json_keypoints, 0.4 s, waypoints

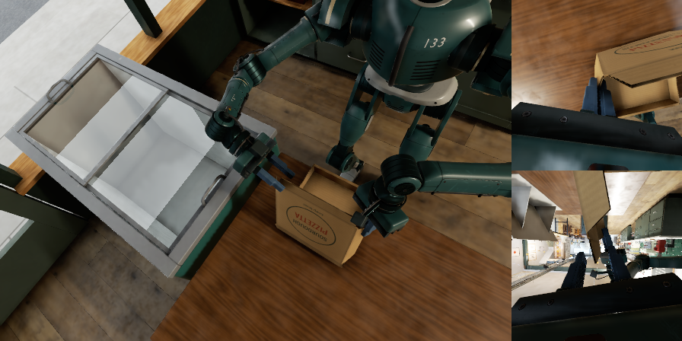R 570 -83 1118, 8 91 -40, -97 -2 -24, 36. L 559 131 1052, 33 -5 -94, -46 -88 -12, 2. Base. Camera 772 148 1800, -24 -40 -88, -57 80 -20
{"right": {"points": [560.5, -192.4, 1165.8, 596.7, -82.0, 1124.8, 542.4, -83.3, 1111.4]}, "left": {"points": [519.2, 136.4, 1165.3, 554.0, 120.9, 1051.0, 564.1, 140.3, 1053.6]}, "base": [0.0, 0.0, 0.000]}

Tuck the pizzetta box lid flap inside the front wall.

{"right": {"points": [560.5, -173.7, 1162.9, 596.8, -63.3, 1121.9, 542.5, -64.7, 1108.3]}, "left": {"points": [519.1, 136.7, 1165.1, 554.7, 121.9, 1051.0, 563.8, 139.5, 1053.3]}}
